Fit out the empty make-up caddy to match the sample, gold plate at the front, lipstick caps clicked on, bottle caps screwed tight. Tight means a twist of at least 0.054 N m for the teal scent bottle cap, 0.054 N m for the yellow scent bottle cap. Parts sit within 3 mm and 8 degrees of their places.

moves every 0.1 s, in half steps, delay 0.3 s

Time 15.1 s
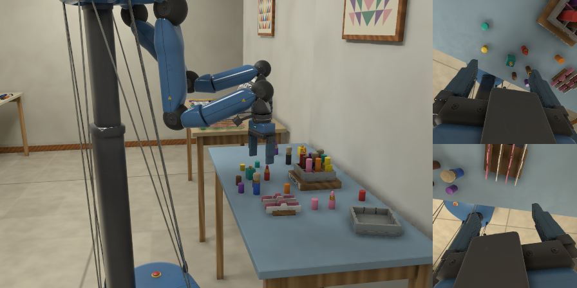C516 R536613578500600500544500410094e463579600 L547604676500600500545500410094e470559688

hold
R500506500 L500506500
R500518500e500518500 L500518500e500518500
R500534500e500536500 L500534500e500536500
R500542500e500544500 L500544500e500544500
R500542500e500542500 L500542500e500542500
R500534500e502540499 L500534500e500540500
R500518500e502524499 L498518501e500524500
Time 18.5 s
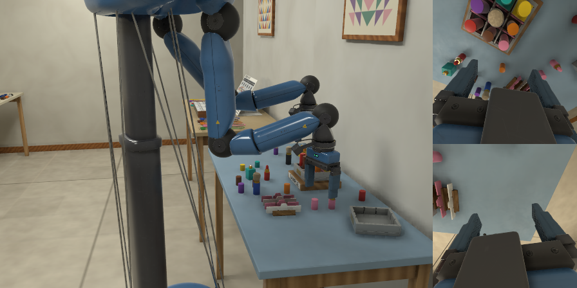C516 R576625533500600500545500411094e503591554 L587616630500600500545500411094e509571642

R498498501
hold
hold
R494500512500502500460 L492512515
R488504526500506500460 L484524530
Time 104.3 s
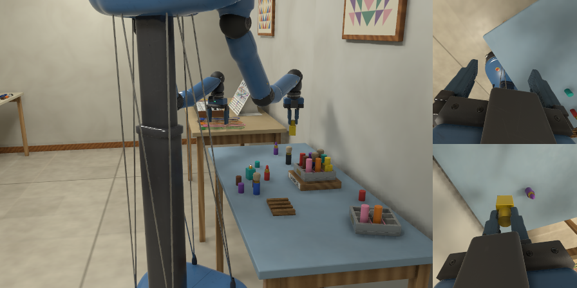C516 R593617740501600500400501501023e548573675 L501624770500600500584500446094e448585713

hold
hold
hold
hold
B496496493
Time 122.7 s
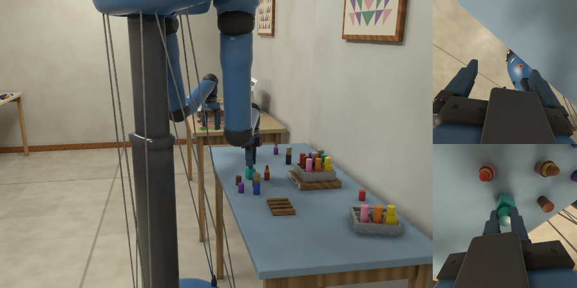C516 R535646659500600500442500418023e517590582 L492624742500600500561500421094e457589674

R500504500500560500509
R501502502500530500500
hold
hold
hold
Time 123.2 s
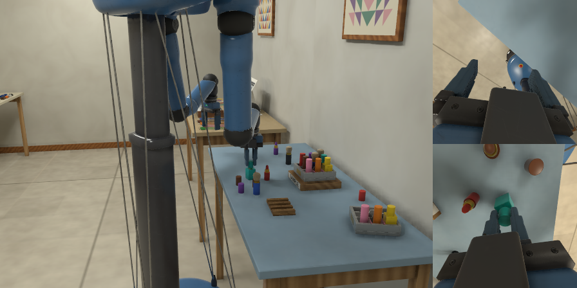C516 R535646659500600500400500491023e517590582 L492624742500600500561500421094e457589674

hold
hold
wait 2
R500500500500454500500
R500500500500408500500
R499500498500394500500
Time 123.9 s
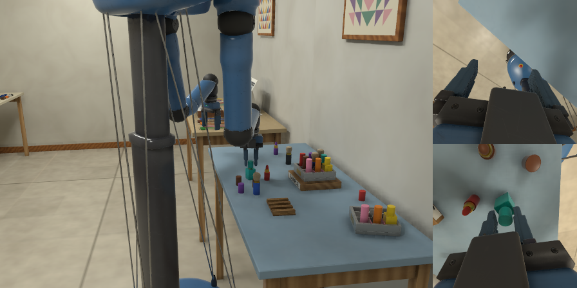C516 R535646660500600500400500499032e517590582 L492624742500600500561500421094e457589674

R499500498500392500500
R500500500500390500500
R500500500500390500500
R500498500500392500500
R500498500500392500500
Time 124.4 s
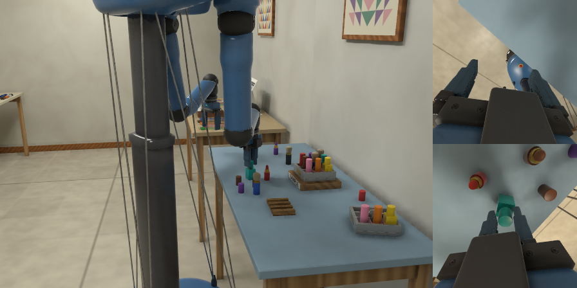C516 R535646659500600500435500424032e517590582 L492624742500600500561500421094e457589674

R500500500500390500500
R500500500500390500500
R500500500498392501500
R500500500498392501500
R500500500500392500500
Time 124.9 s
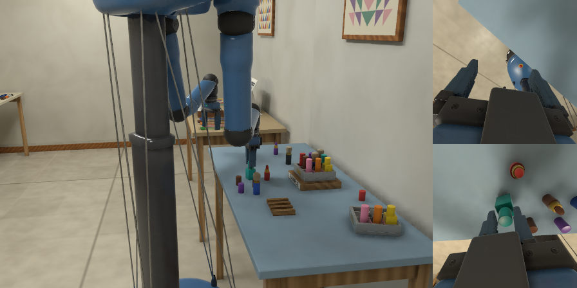C516 R535646660500600500523500403032e517590581 L492624742500600500561500421094e457589674

R500500500500392500500
R499500498500390500500
R499500498500390500500
R500500500500392500500
R500498500500392500500
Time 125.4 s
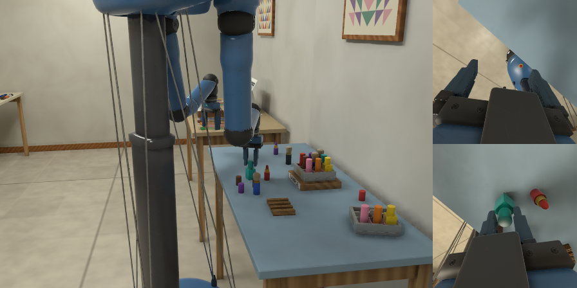C516 R535646660500600500598500480032e517590582 L492624742500600500561500421094e457589674

R500498500500390500500
R500500500500390500500
R500500500500392500500
R500500500500392500500
R500500500500390500500
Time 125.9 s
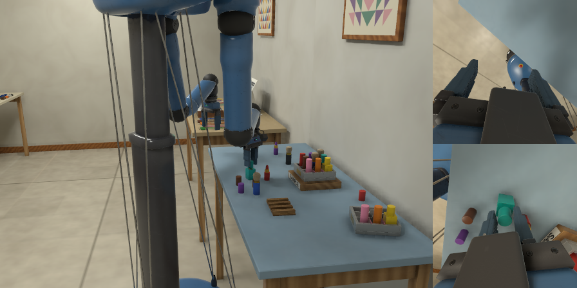C516 R535646659500600500574500567032e517590582 L492624742500600500561500421094e457589674

R500500500500390500500
R500498500500392500500
R500498500500392500500
R500500500500390500500
R500500500501398502482
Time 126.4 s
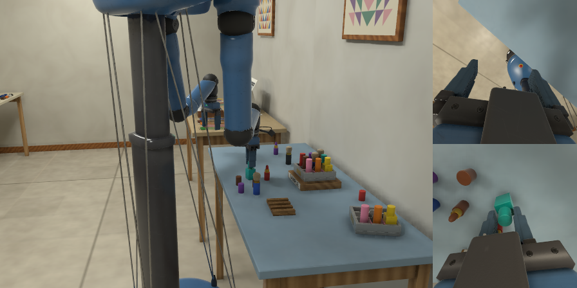C516 R535646660500600499470501596032e517590582 L492624742500600500561500421094e457589674

R499500498501438502500
R499500498500478500500
R500500500
hold
hold
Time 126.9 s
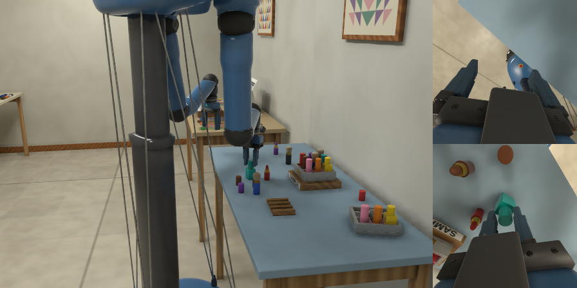C516 R535646659500600500411500546032e517590582 L492624742500600500561500421094e457589674

R500500500502508499500
R499502498502548499500
R498504496500592500500
R499506498498612501500
R499506498498616501500
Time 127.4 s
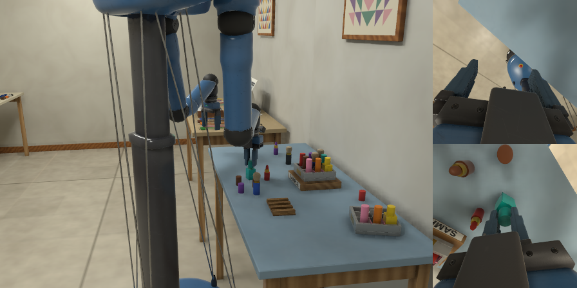C516 R535646660500600500414500551023e517590582 L492624742500600500561500421094e457589674

R499506498500616500500
R499506498500616500500
R499506498500616500500
R499506498500616500500
R499506498500616500500
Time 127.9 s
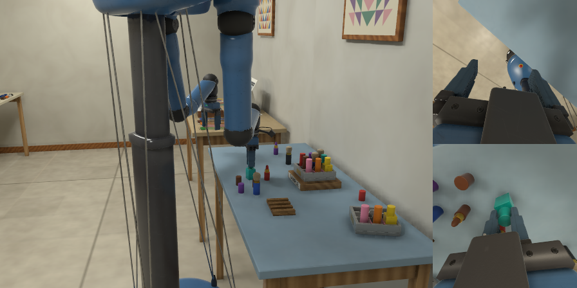C516 R535646660500600500502500600023e517590582 L492624742500600500561500421094e457589674

R499506498500616500500
R499506498498616501500
R499506498498616501500
R499506498500616500500
R499506498500616500500
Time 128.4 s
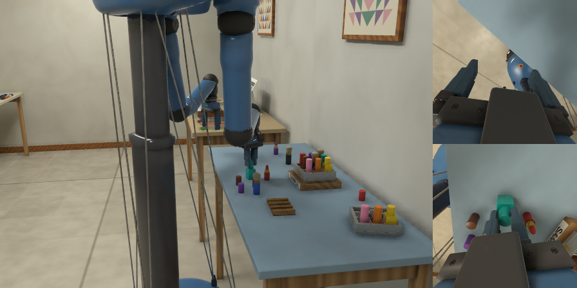C516 R535647660500600500585500553023e517590582 L492624742500600500561500421094e457589674

R499506498500616500500
R499506498498616501500
R499506498498616501500
R499506498500616500500
R499506498500616500500
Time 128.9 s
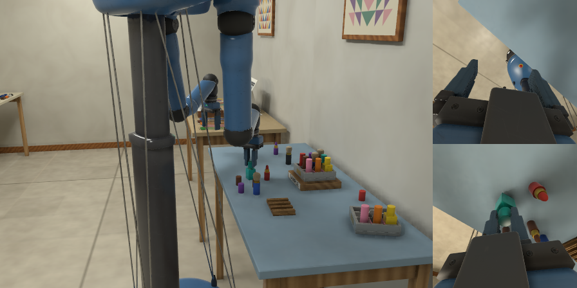C516 R535647660500600500586500449023e517590581 L492624742500600500561500421094e457589674

R501506497500616500500
R501506497501616502500
R499506498500618500500
R499506498498618501500
R499506498501616502500
